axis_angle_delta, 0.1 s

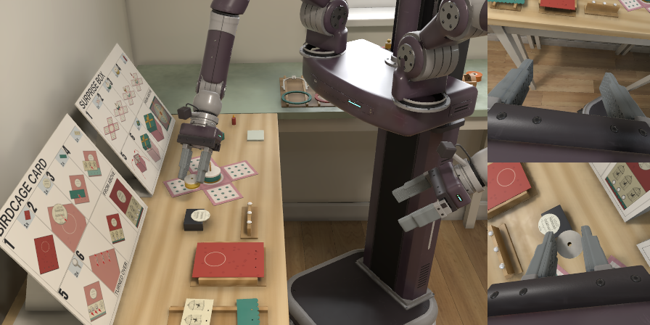R 549 -28 892, 50 45 -74, 67 -74 0, 36. L 254 366 932, 68 -46 -57, -59 -81 -4, 94. Base. Camera 947 994 1592, -40 -75 -52, -88 48 -3

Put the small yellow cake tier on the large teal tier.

right position: -3.8 -4.0 0.0; rotation: 0.15 0.58 0.80 1.2; gripper: 3.1
left position: 0.0 0.0 0.0; rotation: 0.87 -0.30 0.38 0.1
